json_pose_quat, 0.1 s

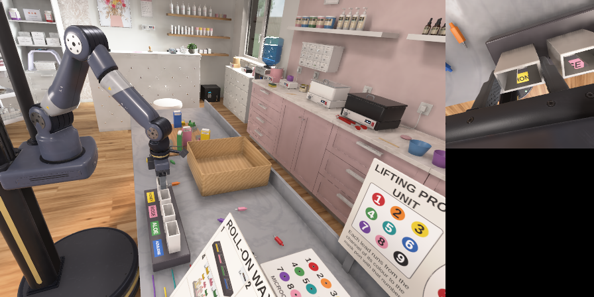R 426 -294 96, -1 0 -100, -2 -100 0, 57. Base. Camera 348 -1033 645, 35 81 -47, 93 -36 7
{"arm": {"position": [0.426, -0.294, 0.096], "rotation": [0.001, -1.000, 0.008, 0.003], "gripper": 0.057}, "base": [0.000, 0.000, 0.000]}

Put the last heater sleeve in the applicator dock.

{"arm": {"position": [0.426, -0.295, 0.096], "gripper": 0.068}}
